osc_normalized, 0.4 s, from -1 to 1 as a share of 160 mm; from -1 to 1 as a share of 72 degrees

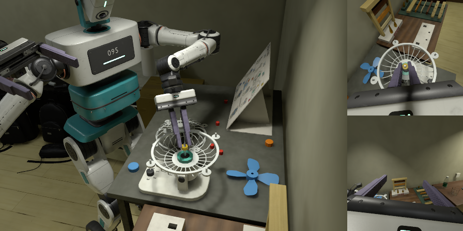R 414 -350 501, 96 22 -15, 20 -97 -14, 128. L 536 -49 182, 50 -31 -81, -53 -85 0, 19. Base. Camera 1047 -591 773, -60 59 -54, 73 68 -6

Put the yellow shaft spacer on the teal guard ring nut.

[0.000, 0.000, 0.000, 0.000, 0.000, 0.000, -1.00, -0.003, 0.008, -0.017, 0.004, 0.003, 0.001, 1.00, 0.000, 0.000, 0.000]
